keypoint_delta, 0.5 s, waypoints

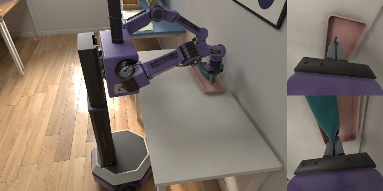R 431 811 1114, 6 100 0, 99 -6 15, 7. L 385 806 1339, 4 100 0, 99 -4 15, 7. Base. Camera 893, -1 64 77, 100 1 0

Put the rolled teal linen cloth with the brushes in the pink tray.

R528548518528500504536492504 L531546528523496503533500505 B500500500
